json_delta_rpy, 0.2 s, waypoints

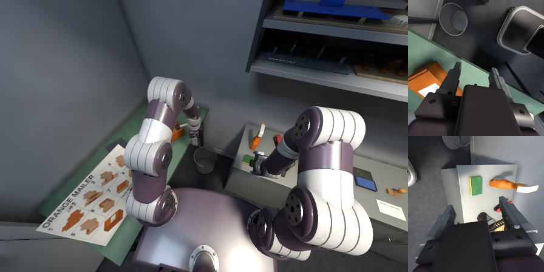R 372 -194 984, 52 1 -86, 86 -1 52, 94. L 459 156 988, 2 0 -100, -98 -18 -1, 60. Base. Head 12 54. Camera 12 12 1667, 57 12 -81, 20 -98 0

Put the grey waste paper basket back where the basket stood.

{"right": {"position": {"x": 2.3, "y": 0.7, "z": -0.8}, "rotation": {"roll": -0.1, "pitch": 0.0, "yaw": 0.0}}, "left": {"position": {"x": 2.3, "y": 0.8, "z": -1.4}, "rotation": {"roll": -0.1, "pitch": 0.0, "yaw": 0.0}}, "base": {"forward": -32.8, "left": -17.7, "turn_left": -5.9}}
